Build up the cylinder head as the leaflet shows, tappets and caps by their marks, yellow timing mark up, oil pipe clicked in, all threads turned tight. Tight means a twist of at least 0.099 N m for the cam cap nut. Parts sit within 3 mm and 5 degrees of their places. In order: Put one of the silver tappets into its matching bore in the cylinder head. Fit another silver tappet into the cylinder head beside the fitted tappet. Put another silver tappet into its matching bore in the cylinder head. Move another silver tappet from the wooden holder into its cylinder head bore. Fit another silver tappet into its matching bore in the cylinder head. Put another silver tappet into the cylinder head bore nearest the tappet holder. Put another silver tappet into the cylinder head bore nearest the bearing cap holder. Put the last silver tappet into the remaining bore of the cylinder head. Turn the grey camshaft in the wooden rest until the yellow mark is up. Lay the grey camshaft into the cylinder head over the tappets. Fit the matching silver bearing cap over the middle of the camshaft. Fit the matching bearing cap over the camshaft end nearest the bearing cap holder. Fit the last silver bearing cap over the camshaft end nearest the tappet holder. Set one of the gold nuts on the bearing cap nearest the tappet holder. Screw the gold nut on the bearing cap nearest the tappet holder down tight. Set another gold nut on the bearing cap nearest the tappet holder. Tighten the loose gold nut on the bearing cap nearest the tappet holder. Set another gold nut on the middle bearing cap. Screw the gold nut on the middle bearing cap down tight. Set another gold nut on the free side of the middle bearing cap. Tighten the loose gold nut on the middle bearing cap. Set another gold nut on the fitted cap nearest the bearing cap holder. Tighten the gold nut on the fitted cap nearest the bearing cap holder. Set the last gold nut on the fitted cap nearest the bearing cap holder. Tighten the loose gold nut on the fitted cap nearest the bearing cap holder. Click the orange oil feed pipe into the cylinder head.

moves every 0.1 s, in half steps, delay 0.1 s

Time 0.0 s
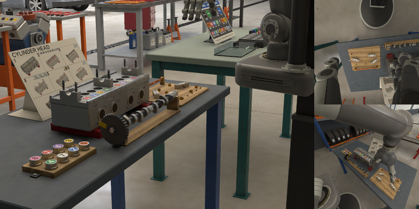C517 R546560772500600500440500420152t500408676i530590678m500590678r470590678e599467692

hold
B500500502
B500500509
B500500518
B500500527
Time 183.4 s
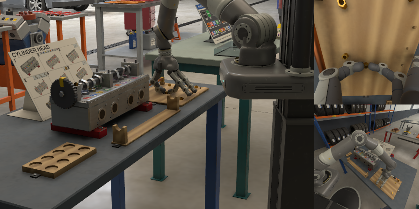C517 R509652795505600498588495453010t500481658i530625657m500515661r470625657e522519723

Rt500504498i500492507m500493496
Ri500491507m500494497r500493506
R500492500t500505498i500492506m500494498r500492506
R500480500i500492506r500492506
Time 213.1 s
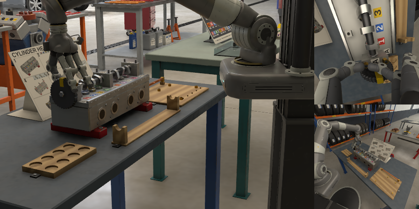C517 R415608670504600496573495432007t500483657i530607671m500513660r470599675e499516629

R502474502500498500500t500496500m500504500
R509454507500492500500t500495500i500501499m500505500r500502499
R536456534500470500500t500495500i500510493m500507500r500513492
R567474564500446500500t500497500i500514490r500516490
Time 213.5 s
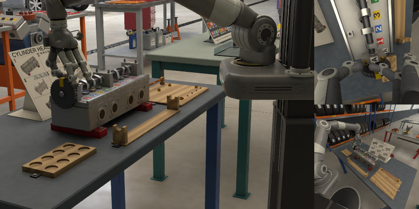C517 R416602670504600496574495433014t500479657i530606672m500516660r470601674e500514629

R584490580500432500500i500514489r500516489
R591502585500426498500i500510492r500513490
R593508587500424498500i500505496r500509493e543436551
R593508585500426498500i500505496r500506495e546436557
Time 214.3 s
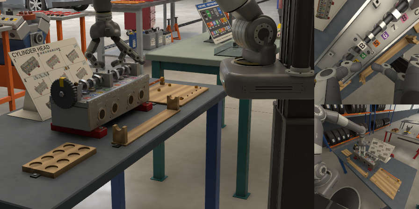C517 R454601706504600502594496534022t500476657i530621660m500522660r470624658e519487649

R587534582500430498500
R586540578502430498500i500503497
R586544578502430500500
R586544580500430500500
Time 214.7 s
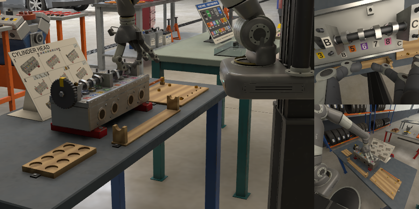C517 R474609724503600504561495579022t500476657i530625657m500522660r470624657e526482662

R584546578500432500500
R580550573500436500500
R579552571502438500500
R577552571502440500500
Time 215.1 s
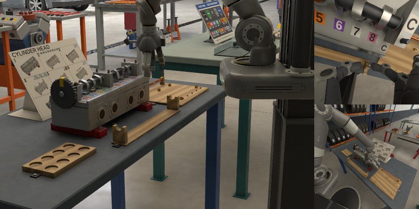C517 R493619741501600504513495599022t500476657i530625657m500522660r470624657e530482678

R575554567500440500500
R571558566500442500500
R571560566502444500500
R569558564502444500500
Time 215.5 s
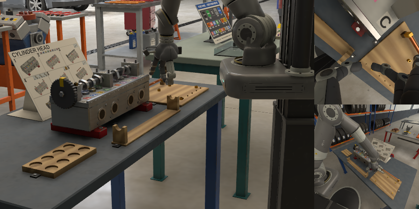C517 R511634759498600504462495592022t500476657i530625657m500522660r470624657e536488701

R561550553500452500500
R544536539500466502500
R524520523502480502500
R509508509502492500500
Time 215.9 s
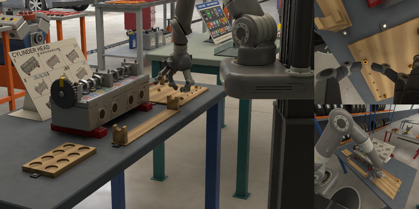C517 R522643769497600503435495576022t500476657i530625657m500522660r470624657e542492713

R502500502
hold
hold
R500514498
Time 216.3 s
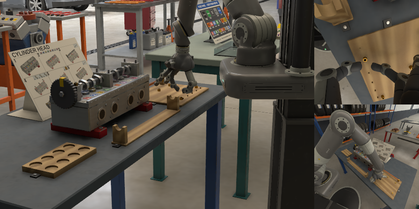C517 R523644770496600504433495574022t500476657i530625657m500522660r470624657e543493715

R500528498
R500532500
R500526500
R500520500
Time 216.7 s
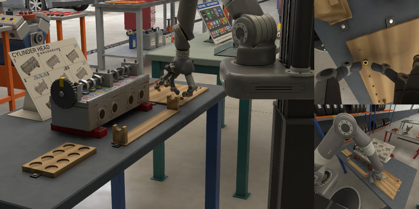C517 R523649770497600504433495574022t500476657i530625657m500522660r470624657e541496717

R500516500
R500508500
hold
hold
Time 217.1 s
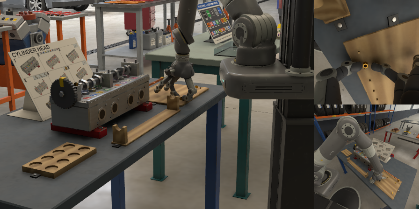C517 R523652770496600504433495574022t500476657i530625657m500522660r470624657e541498720

hold
Rt500504500m500496500
R500500500t500505500m500495500
hold
Rt500504500m500495500
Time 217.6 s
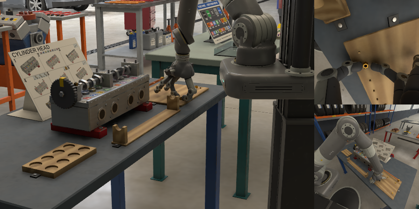C517 R523652770496600504433495574018t500478657i530625657m500519660r470624657e541498719

Rm500495500
Rt500503500m500495500
Rt500499500m500499500
Rt500500499i500498502m500497498r500498502
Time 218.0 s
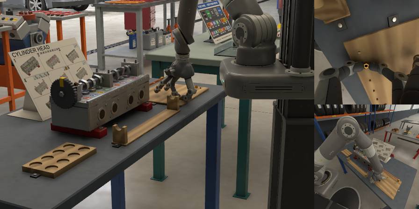C517 R523652770496600504433495574010t500481658i530625657m500514661r470624657e541498720

Rt500502498i500493506m500495496r500494505
Rt500504498m500493496r500493506
Ri500492506m500494497r500492506
R500492500t500505498i500492506m500494498r500492506
